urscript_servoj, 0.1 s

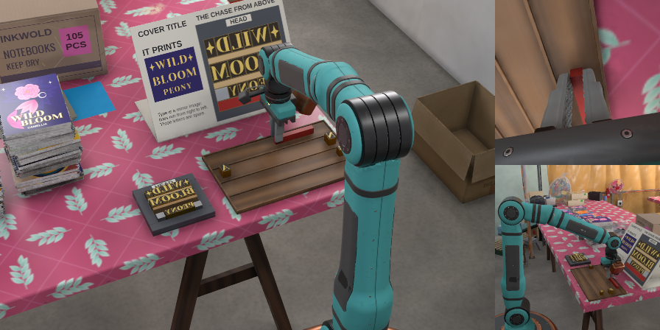R joints 6 -1 116 0 64 83, 610 -59 35, 0 0 -100, 100 2 0, 13. Camera -857 647 1378, 69 -29 -66, -40 -92 -1
servoj([0.1078, -0.0177, 2.0321, 0.0016, 1.1223, 1.4439])
rq_move(224)

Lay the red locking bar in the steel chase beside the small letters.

servoj([0.1082, -0.0256, 2.0155, 0.0016, 1.1475, 1.4435])
rq_move(236)
